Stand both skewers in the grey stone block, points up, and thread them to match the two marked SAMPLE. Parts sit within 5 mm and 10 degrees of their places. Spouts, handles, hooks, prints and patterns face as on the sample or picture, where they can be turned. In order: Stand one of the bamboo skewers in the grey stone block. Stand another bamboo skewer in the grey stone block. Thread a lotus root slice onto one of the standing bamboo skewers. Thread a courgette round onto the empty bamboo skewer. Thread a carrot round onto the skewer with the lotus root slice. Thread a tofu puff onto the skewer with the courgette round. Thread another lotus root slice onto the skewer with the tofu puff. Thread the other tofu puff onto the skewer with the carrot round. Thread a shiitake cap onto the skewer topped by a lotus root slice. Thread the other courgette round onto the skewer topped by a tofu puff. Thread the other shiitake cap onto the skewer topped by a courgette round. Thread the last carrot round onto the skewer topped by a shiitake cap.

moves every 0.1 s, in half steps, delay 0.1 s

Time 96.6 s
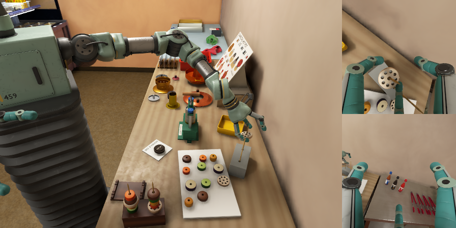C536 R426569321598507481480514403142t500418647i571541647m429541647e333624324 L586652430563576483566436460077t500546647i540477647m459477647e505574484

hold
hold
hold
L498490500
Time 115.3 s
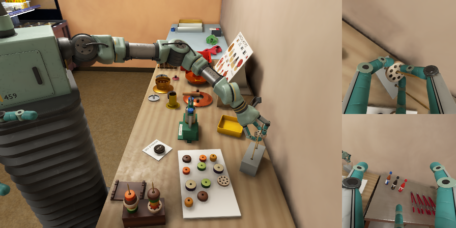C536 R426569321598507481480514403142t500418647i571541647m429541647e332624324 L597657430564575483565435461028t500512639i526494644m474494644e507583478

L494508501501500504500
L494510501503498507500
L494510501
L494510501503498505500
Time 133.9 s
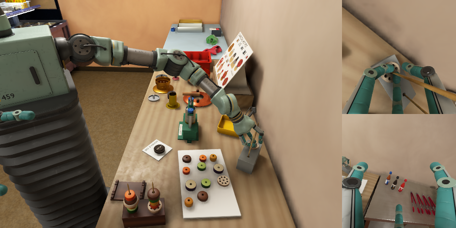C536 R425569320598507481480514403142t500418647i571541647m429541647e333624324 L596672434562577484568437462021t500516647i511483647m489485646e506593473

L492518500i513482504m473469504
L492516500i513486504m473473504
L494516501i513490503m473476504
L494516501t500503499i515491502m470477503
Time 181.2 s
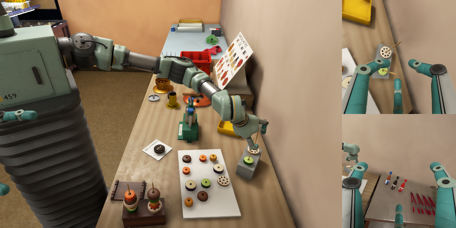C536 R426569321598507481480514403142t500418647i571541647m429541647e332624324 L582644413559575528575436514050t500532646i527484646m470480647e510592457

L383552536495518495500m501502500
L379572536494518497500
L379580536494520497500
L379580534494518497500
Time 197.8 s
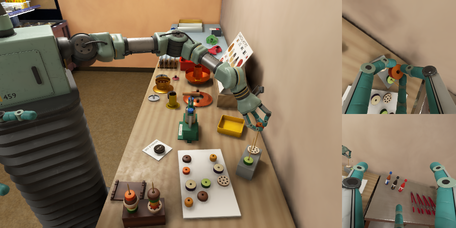C536 R426569321598507481480514403142t500418647i571541647m429541647e333624324 L593643427556579475569439462021t500512642i522498644m479499643e506575483

L496508499t500498499i481500494m518500494
L496510499500502500500i481501493m519500493
L496514499498502498500
L496516501497502493500
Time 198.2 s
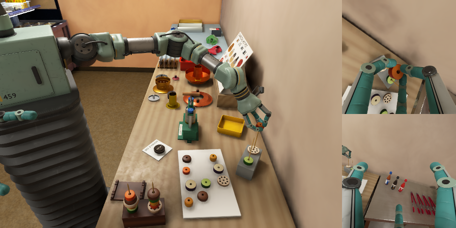C536 R426569321598507481480514403142t500418647i571541647m429541647e333624324 L593643427556579475569439462020t500512641i522498643m480499643e506575483

L493516503498500491500i480499493
L494518501496500491500
L494518501496500491500
L494518501496502491500i480498494
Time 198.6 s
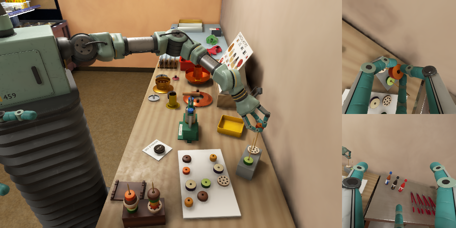C536 R426569321598507481480514403142t500418647i571541647m429541647e333624324 L593644427560575473566435463020t500512641i522499643m480499643e506574484

L494518501495502493500
L494518501
L494518501498500498500
L494518501
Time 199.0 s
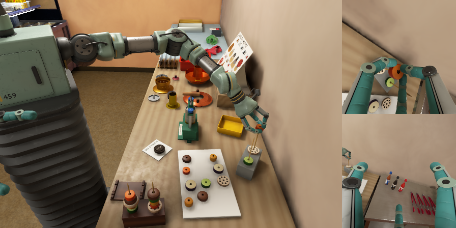C536 R426569321598507481480514403142t500418647i571541647m429541647e333624324 L592646427563572471563431465020t500512641i522499643m480499643e505574484

L494518499i479497493
L494518499
hold
hold
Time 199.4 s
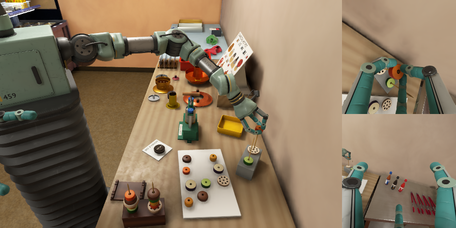C536 R426569321598507481480514403142t500418647i571541647m429541647e333624324 L592647427563572471563431465020t500512641i522499643m480499643e505574484

Li479497493
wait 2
L496510501502500500500i480496494m518499494
L494514499506500503500m517499494
L494518499507500503500t500499499
L494520499509500504500m517498495
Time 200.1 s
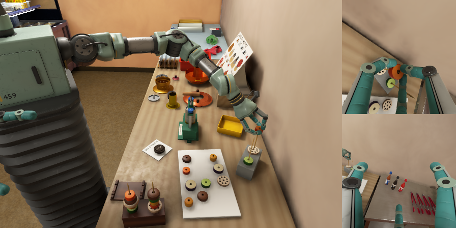C536 R426569321598507481480514403142t500418647i571541647m429541647e333624324 L592648427563572472563431464020t500512641i522498644m479499643e505575484

L496522499509500504500i481496494
L496522499507500503500
L496524499507500503500
L496524499507500503500
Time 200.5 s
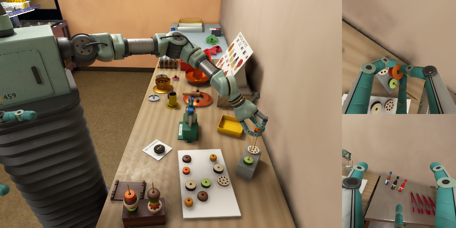C536 R426569320598507481480514403142t500418647i571541647m429541647e333624324 L592650427562574475564434461020t500512641i522498644m479500643e506577483

L496524499507500503500
L496524499507500503500
L496524499507500503500
L496524499
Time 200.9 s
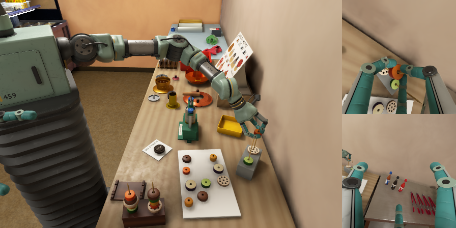C536 R426569321598507481480514403142t500418647i571541647m429541647e333624324 L592652427561576478565436459020t500512641i522498644m479500643e506579481

L494524499506500503500m518497495
L494522499506500503500
L496522499
L496522499
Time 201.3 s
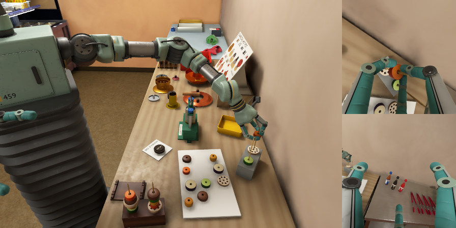C536 R426569321598507481480514403142t500418647i571541647m429541647e333624324 L592655427560577480566438457020t500512641i522498644m479499643e506581480

L496524499m518497494
L496526501502500500500
L494526501
L496524501
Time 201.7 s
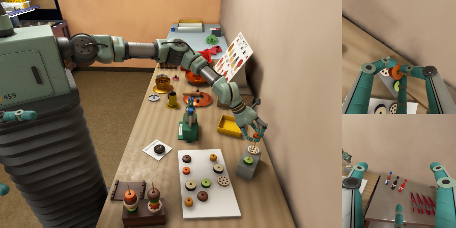C536 R426569321598507481480514403142t500418647i571541647m429541647e333624324 L592657427560578481566438457020t500512641i522498644m479499643e507582479

L496524501
L496524501
L496524501t500499500
L494526501t500500501
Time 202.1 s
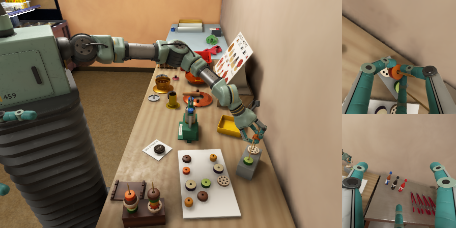C536 R426569321598507481480514403142t500418647i571541647m429541647e333624324 L592659427560578481566438457020t500512641i522498644m479499643e507584478

L494526499t500499500
L494526499m518496495
L496526499
L496524501
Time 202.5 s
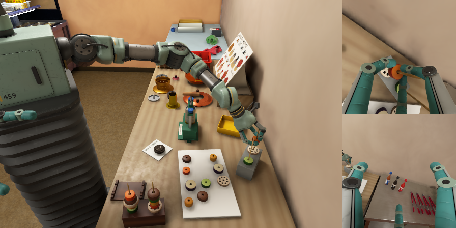C536 R426569321598507481480514403142t500418647i571541647m429541647e333624324 L592662427560578481566438457020t500512641i522498644m479499643e507585477

L496524501
L494524501
L494526501
L494526501
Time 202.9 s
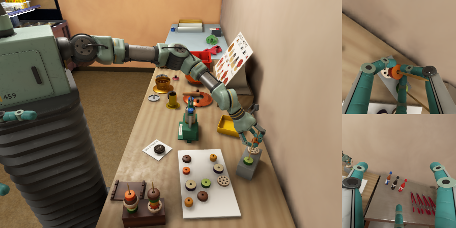C536 R426569321598507481480514403142t500418647i571541647m429541647e333624324 L592664427560578481566438457020t500511641i522498644m479499643e507587476

L494526501
L496524501
L496524501
L496524501
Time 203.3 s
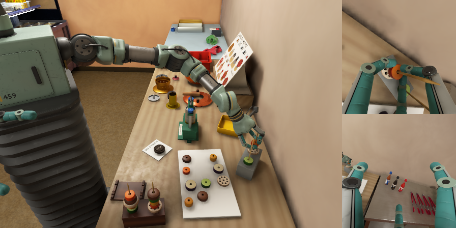C536 R426569321598507481480514403142t500418647i571541647m429541647e333624324 L592667427560578481566439457020t500511641i522498644m479499643e506589476

L496524501
L496524501
L496526501
L494526501
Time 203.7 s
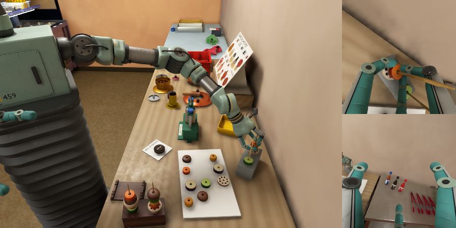C536 R426569320598507481480514403142t500418647i571541647m429541647e333624324 L592669427560578481566439457020t500511641i522498644m479499643e506590475

L494526501
L494524501
L496524501
L496524501
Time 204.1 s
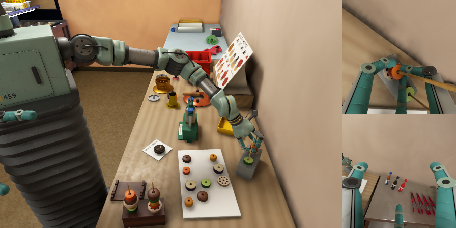C536 R426569321598507481480514403142t500418647i571541647m429541647e333624324 L592672426560578481566438457020t500511641i522498644m479499643e506592474

L496524501
L494522501
L493522503502500502500
hold
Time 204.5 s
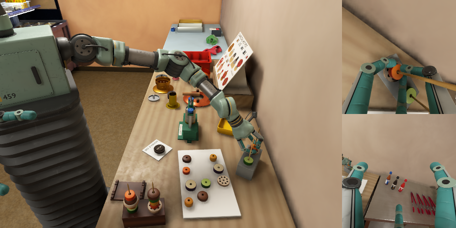C536 R426569321598507481480514403142t500418647i571541647m429541647e333624324 L592673426560577481566438457020t500511641i522498644m480499643e506593473

Lt500500499m518495495
Li483500494m517498495
hold
L496518501t500499500
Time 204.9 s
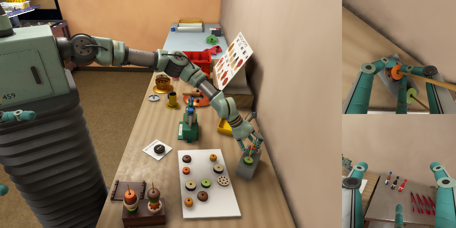C536 R426569320598507481480514403142t500418647i571541647m429541647e333624324 L592674427560578481566438457021t500512641i522498644m480500643e506594473

L496514501i489503496m510501496
L498504498t500499500i495499499m504499499
L501492496500500500500t500501500i500499500m500499500
L505486495t500502500i501498501m498497501
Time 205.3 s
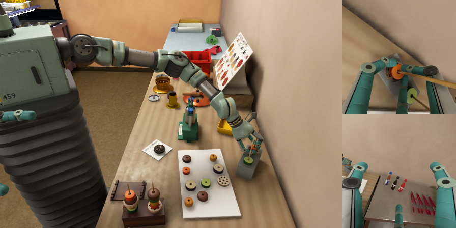C536 R426569320598507481480514403142t500418647i571541647m429541647e333624324 L592674427560578481566439457022t500513641i523500643m479502642e506594473

L505484495t500503500i502497500m498497500
L505482495t500504500i503497500m497497500
L503480496t500514503i509491501m490490502
Lt500515504i506488502m493487503
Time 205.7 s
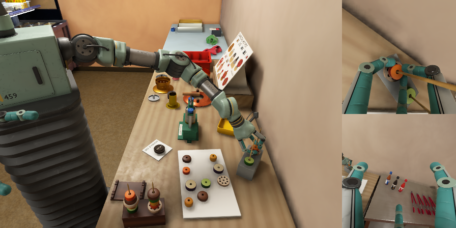C536 R427569321598507481480514403142t500418647i571541647m429541647e333624324 L593673426560578481566439457027t500516641i525497644m477499643e506593472

L498484500t500514505m495487503
L498470500t500508503i500493502m499491502
L496446497t500505502i500496501
L496414497m500497501
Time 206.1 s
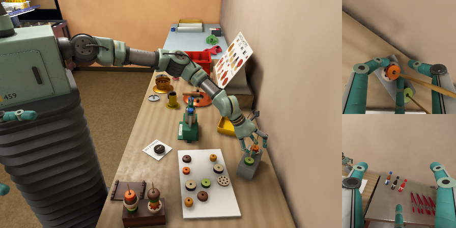C536 R426569321598507481480514403142t500418647i571541647m429541647e332624324 L594670425560578481566439457050t500532646i530485646m470486646e507592472

L494392497
L494378499
L494376501t500498500i497501500m502501500
L491382502t500496499i495502499m505503498
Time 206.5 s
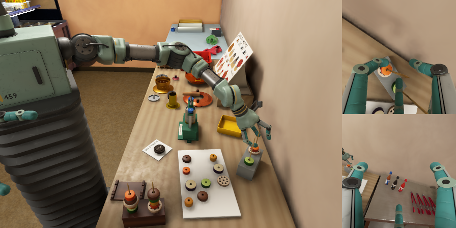C536 R426569321598507481480514403142t500418647i571541647m429541647e332624324 L594656425560578481566439457053t500534646i530483646m470483647e507584477

L485396505t500498500i498501500m502501500
L458420508498496500500t500495499i494503498m506504498
L429448511496492499500t500500501i501500501m499499501
L400496511494486497500
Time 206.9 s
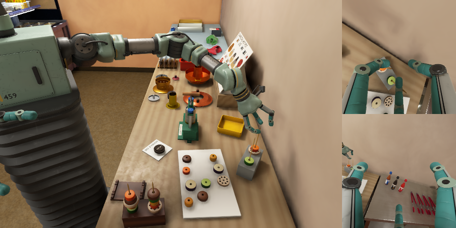C536 R426569320598507481480514403142t500418647i571541647m429541647e332624324 L592639425560578481566438457046t500531646i527485646m474485646e506574482

L388540511495484495500
L382574508495482495500t500501500i501499500
L385588506493480497500
L385592504493480497500
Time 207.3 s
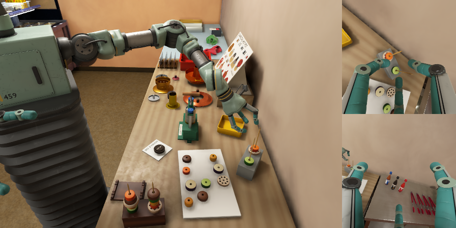C536 R426569321598507481480514403142t500418647i571541647m429541647e332624324 L576642427563576484568436464047t500531647i528484647m473484647e503566489

L385594504493480497500
L385594504493480497500
L389596505493480497500
L401596505495482495500
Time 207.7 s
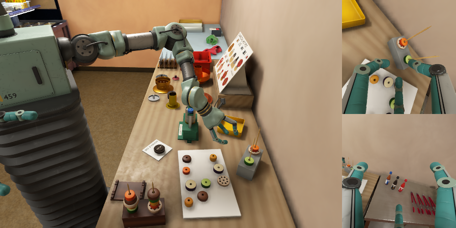C536 R426569320598507481480514403142t500418647i571541647m429541647e333624324 L559657427566574489570433473048t500532647i527484646m473484647e504570488

L420596503495484495500
L453586499496488497500
L482572499e502564470
L498546498498496500500e503538476
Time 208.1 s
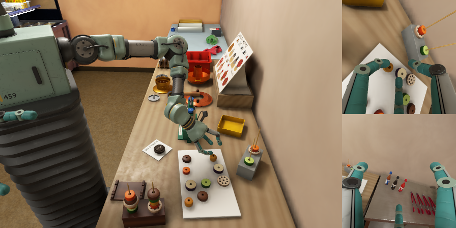C536 R426569321598507481480514403142t500418647i571541647m429541647e333624324 L545673428569572493570431482048t500532647i527484646m473484647e505582484

hold
L500506500
hold
hold
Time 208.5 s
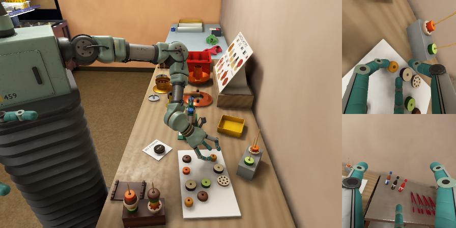C536 R426569321598507481480514403142t500418647i571541647m429541647e333624324 L545679427569572493570431483048t500532647i527484646m473484647e505586481

hold
hold
L511504498
L523514496500498498500
L525526497
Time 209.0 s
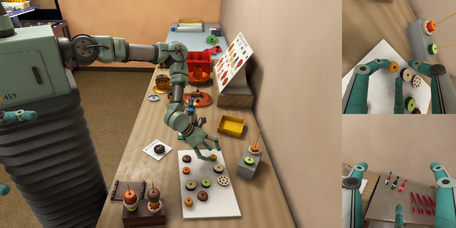C536 R426569321598507481480514403142t500418647i571541647m429541647e333624324 L546679428569572493570431483048t500532647i527484646m473484647e505587481

L517530497
L504524499
hold
hold
